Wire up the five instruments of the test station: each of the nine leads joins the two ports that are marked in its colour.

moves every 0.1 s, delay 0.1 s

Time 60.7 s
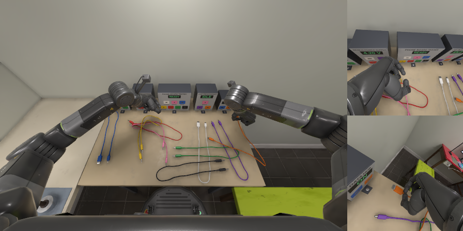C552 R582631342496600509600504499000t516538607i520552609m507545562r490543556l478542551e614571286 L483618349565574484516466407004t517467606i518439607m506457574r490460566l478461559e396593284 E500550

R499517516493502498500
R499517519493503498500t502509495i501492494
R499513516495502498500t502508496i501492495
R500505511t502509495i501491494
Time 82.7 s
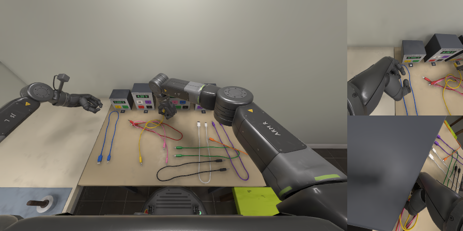C552 R485640357454589497588546490000t516538607i519552609m507545562r490543556l478542551e544570311 L409618349566574484516466407004t517467606i518439607m506457574r490460566l478461559e370575256 E500550

R500498503
R501498503
R502499503
R501499503
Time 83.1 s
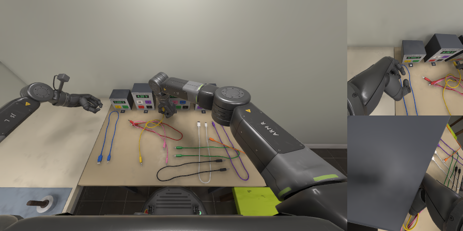C552 R485640359454589497589545490000t516538607i519552609m507545562r490543556l478542551e541569311 L409618349566574484516466407004t517467606i518439607m506457574r490460566l478461559e370575256 E500550

hold
Rt504515491i503486490
hold
hold
hold
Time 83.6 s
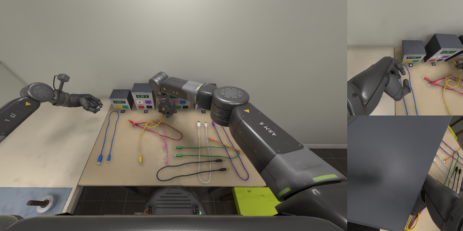C552 R485640359454589497589545490000t516538607i519552609m507545562r490543556l478542551e541569311 L409618349566574484516466407004t517467606i518439607m506457574r490460566l478461559e370575256 E500550

hold
R501498502502501500500
R501498505503502500500
R501498507504502500500
R501498507504502500500
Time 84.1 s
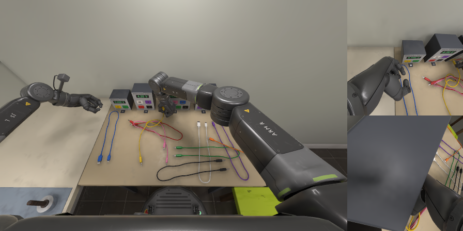C552 R485640361454589500589545490000t516538607i519552609m507545562r490543556l478542551e541569311 L409618349566574484516466407004t517467606i518439607m506457574r490460566l478461559e370575256 E500550

R502498508504502500500 L501499500
R502498510504502499500
R502498512504502499500
R502498511504502500500
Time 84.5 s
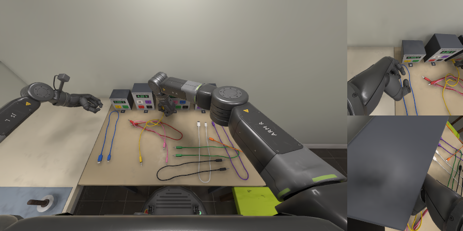C552 R485640363455589505589545490000t515538606i519552609m507545562r490543556l478542551e540569311 L409618349566574484516466407004t517467606i518439607m506457574r490460566l478461559e369576257 E500550

R502499510
R502499509502501500500
R502499505
R502499501
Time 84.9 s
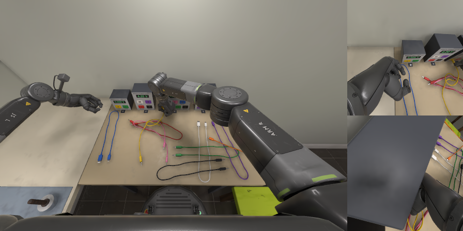C552 R485640364455589508589545490000t514539606i519552609m507545562r490543556l478542551e540569312 L409618350566574484516466407004t517467606i518439607m506457574r490460566l478461559e369576257 E500550

R502499500
R502499501
hold
hold
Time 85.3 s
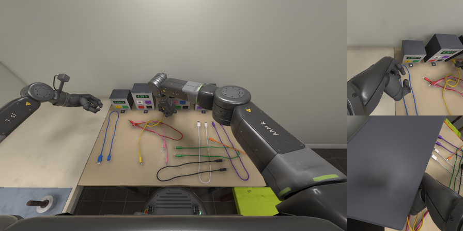C552 R485640362455589508589545490000t515539606i519552609m507545562r490543556l478542551e542569311 L409618349566574484516466407004t517467606i518439607m506457574r490460566l478461559e370576256 E500550

R502499499t505513493i503487491m500500501
R502499497t503505496i501496495m499499505r500498504l501499503
R501499497t503497500i500506498m499498509r500497508l501498507
R501498497t502494501i499509499m500499506r500498505l500498505
